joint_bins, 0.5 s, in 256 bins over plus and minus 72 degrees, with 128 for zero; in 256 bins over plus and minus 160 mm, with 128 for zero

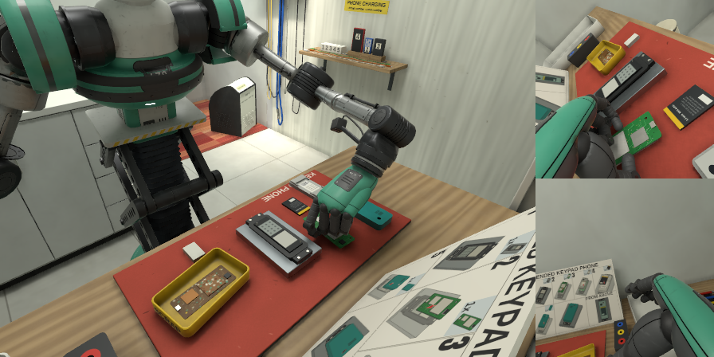R joints 2 29 54 139 78 -78 37, 406 -345 274, 51 66 -55, 86 -39 33, 96, tips 15 -12 123, 21 106 124, 4 106 125, -13 107 122, -28 104 102. L joints 66 27 -48 64 89 -82 -68, 587 111 11, 0 -4 -100, 2 100 -4, 20, tips 16 -22 106, 17 -71 108, 6 -44 69, -10 -40 62, -22 -40 55. Torso joints 212. Base. Camera 871 -253 425, -66 51 -55, 61 79 0

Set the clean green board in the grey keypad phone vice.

128 128 128 128 128 128 128 255 128 128 128 128 128 128 128 128 128 128 128 128 128 128 128 129 129 129 130 128 127 130 14 128 128 128 128 128 128 128 128 127 127 127 127 128 128 128 128 128 128 128
